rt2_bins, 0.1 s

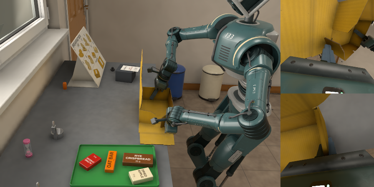R 432 -118 23, 41 -1 -91, 0 -100 1, 9. L 372 170 30, 8 -71 -70, -7 -70 71, 0. Base. Camera 532 1256 761, -2 -89 -46, -100 0 4

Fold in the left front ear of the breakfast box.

0 128 128 128 128 128 128 255 134 118 128 128 136 128 254 128 128 128
